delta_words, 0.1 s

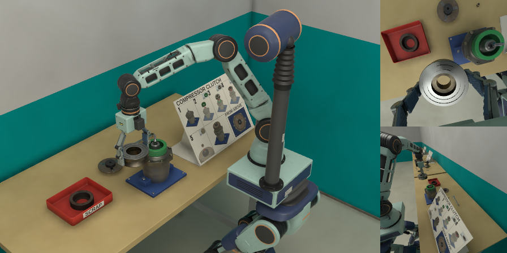R -197 1033 1497, 1 100 -1, 65 0 76, 111. Base. Camera 1259, 0 52 85, 100 -1 0

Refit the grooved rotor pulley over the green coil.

R right 18 up 28 away 42 tipaway 0 close 13 B500500500
